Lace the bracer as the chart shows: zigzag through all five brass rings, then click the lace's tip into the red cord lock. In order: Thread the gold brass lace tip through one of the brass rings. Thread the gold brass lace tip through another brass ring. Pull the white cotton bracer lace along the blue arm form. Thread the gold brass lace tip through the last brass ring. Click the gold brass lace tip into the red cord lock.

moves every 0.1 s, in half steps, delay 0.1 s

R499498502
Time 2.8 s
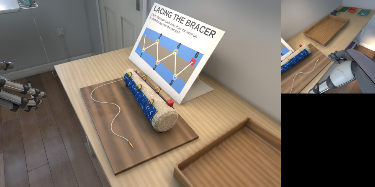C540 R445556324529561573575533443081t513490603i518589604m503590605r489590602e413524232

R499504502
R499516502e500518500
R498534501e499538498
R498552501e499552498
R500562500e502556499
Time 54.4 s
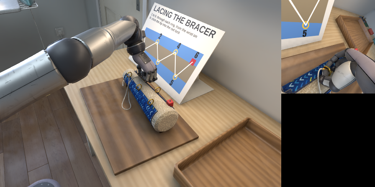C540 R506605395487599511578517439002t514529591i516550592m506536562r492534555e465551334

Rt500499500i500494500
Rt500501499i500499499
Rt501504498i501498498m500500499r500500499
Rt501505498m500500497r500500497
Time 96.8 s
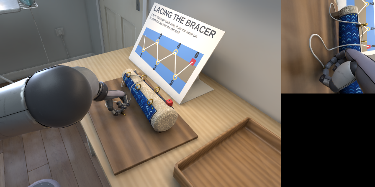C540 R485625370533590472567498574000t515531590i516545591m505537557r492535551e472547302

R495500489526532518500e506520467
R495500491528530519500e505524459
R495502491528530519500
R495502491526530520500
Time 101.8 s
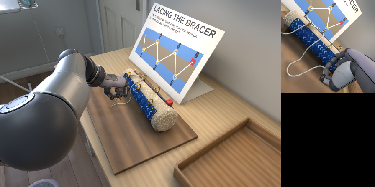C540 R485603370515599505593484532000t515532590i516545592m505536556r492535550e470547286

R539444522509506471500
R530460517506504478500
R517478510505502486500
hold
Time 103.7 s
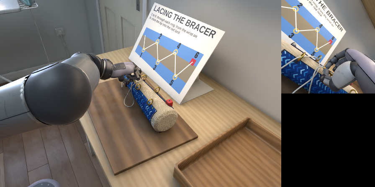C540 R497602388542588522585453524000t515532590i516545592m505536556r492535550e472546303

hold
hold
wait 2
R501502489
R505504480t500502500m500501500
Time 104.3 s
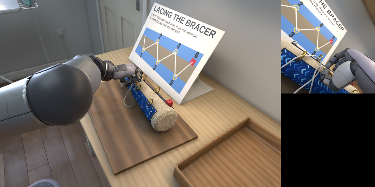C540 R498603388542588522585453524000t515532590i516545592m505536556r492535550e472547303

R508504477t500501500
R509502479m500500501r500500501
R509500487
R509498493i500498499
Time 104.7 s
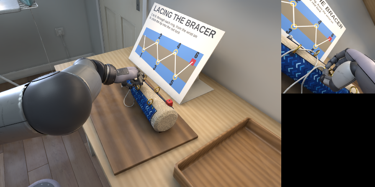C540 R499604384542588522585453524000t515531591i516545592m506537557r492535550e472548299

R508496498502502499500m500500501
R506496500502506501500r500500501
R504496501502508501500m500500501
R502496501502508501500m500500501e503508503
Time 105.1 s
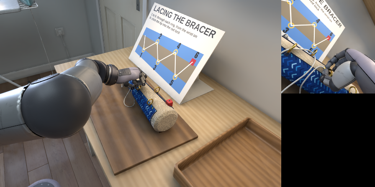C540 R501603383542588522586453522000t515531591i516545592m506537557r492535551e472548298

R502498499
Ri500499499
Rt499502499
hold
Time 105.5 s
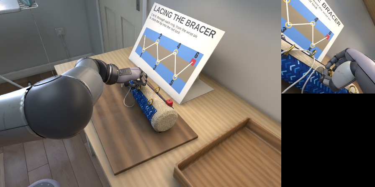C540 R502603383542588522586454519000t515531591i516545591m506536558r492535552e473549299

hold
hold
R502496501t500501500
R505496503t501500500i500500501
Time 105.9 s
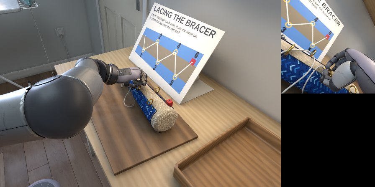C540 R502603383542588522586454519000t515531591i516545591m506536558r492535552e473549299

R504496501t500499500i500502500
R502496501t499498500i499503500
Ri500503499
R500498500502502501500t499499499
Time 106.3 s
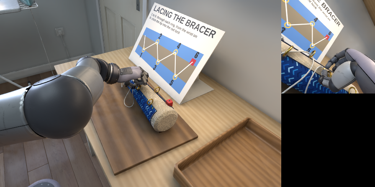C540 R502603383543588522586454519002t516528592i516547591m506537558r492535552e473549299

R499500498509510504500
R499502496517520508500
R498502494522528511500
R498500494524530512500
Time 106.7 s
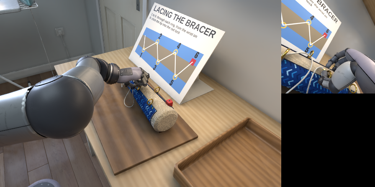C540 R503603383541588524589455509003t515527591i516548591m506537558r492535552e473549299

R499500496526530512500t499501500
R499502496525530510500
R497502497525530510500
R496502495525530510500
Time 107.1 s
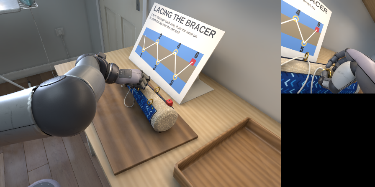C540 R503603382540586530592462485003t515526591i516548591m506537558r492535552e473551301

R496502495525530510500
R499502496525532508500t499502499
R497502497525532508500
R497502497526532505500
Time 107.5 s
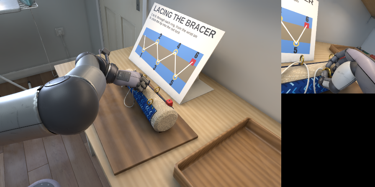C540 R502603382542583536588472462003t514527591i516548591m506537558r492535552e474552303

R497502497526530505500t500502500
R497502497524530506500
R499502498516520504500
Rt501502500
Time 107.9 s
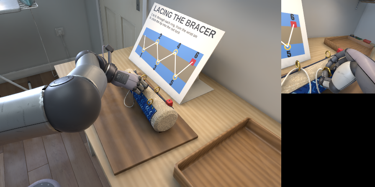C540 R502604381546579541580483443003t514527591i516548591m506537558r492535552e474554305

R500500500
hold
R500500500500500500500
hold
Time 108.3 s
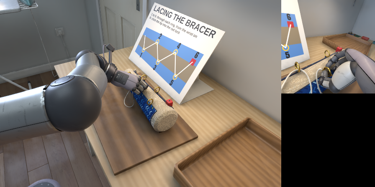C540 R502604381547578541579484441003t514527591i516548591m506537558r492535552e474554306

Rt501502499
Ri500497501m500500504r500499504
Rt500501499i500496501
Ri500496501
Ri500500499
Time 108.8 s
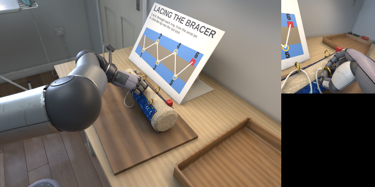C540 R502604381547578541579485440002t515527591i516546592m506536561r492534555e474554306

Rt500505498i500499498m500500499r500500499
Rm500500497r500500497
hold
Ri500499500m500500497r500500497
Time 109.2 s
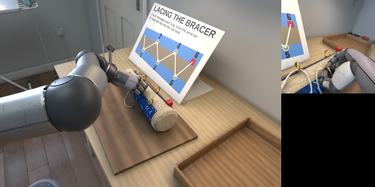C540 R502604381547578541579484441001t514527590i516544590m506537561r492534554e474554306

Rm500500497r500500498
Rr500500498
Rm500500498r500501498
hold
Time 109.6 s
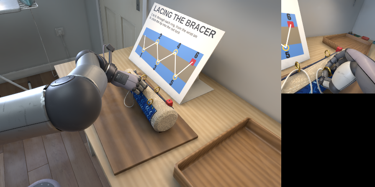C540 R502604381547578541579484441000t514527590i516544591m506537557r492534551e474554306

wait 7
Rt501504499
hold
hold
hold
R500500500
R498500499
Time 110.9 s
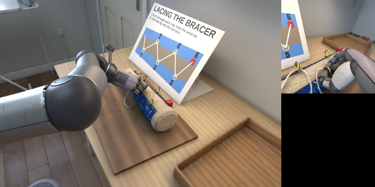C540 R502604381547578541579484441000t514527591i516544591m506537556r492535550e474554306

hold
R498500501
hold
R497500503i500499499
hold
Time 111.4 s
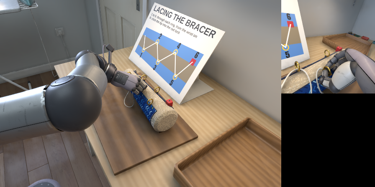C540 R502604381547578541579484440000t515528591i516544591m506537556r492535550e474554306

R497500503
hold
hold
Rt500502499
hold
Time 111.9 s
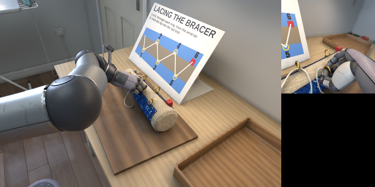C540 R502604381547578541579484440000t515529590i516545591m506537556r492535550e474554306

hold
hold
R499500502
R497500503498500499500
R494502502496500495500t500501500
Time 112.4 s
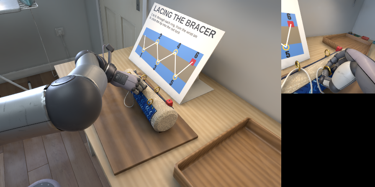C540 R501604381547578541579484441000t514529590i516545591m506537556r492535550e474554307

R492502500494500493500
R490502501493500491500
R490500501493500491500t500501499i500498499m500500501
R490500501493500491500r500500501
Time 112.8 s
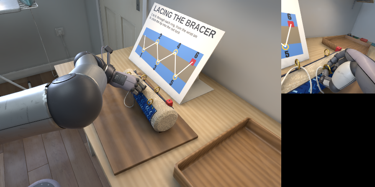C540 R501605381549578539578480441000t514530590i516546591m506537556r492535550e474554308

R491502498494500493500t500502499
R491500498494500493500e502506506
hold
R494500500t500501500
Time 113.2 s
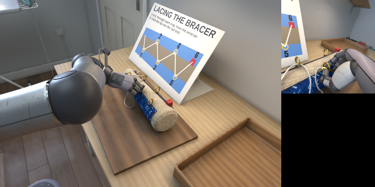C540 R500605381553577536577474442000t515530589i516546591m506537557r492535551e474554310

hold
hold
R491502505i500498499
R488502508t500500499i500499500
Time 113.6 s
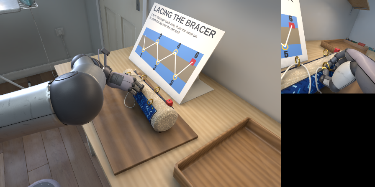C540 R500605381553577536577473442000t515531590i516546591m506537557r492535551e474555310

R488504508t500498500i500501500
R489504505t500499500
hold
R494504502499498498500
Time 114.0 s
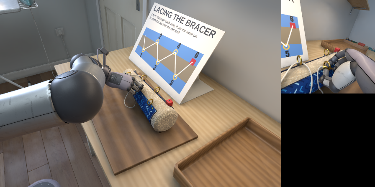C540 R499605381554577536577473442001t515530589i515551593m506537557r492535551e474555311

R494504500495490497500i500496498
R494504500490480494500i500495498
R495504497488472493500
R495504497487470491500i501493497
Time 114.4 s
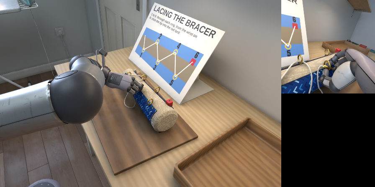C540 R498605381553576537579470447002t515530589i515552592m506537557r492535551e474554310

R495504497487470491500
R495504497487470491500i501493497
R493502498487468491500i501492497
R493502496487468491500
